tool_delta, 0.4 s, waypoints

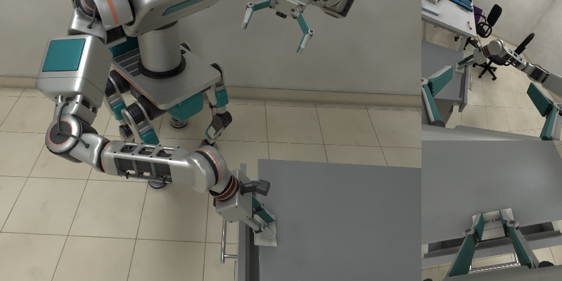R 142 786 441, 59 80 -5, -7 0 -100, 34. L 158 486 807, -38 29 -88, -91 -28 30, 144. Camera 919, 0 73 68, 100 0 0

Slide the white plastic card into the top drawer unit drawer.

R494500497501497500500 L501500501
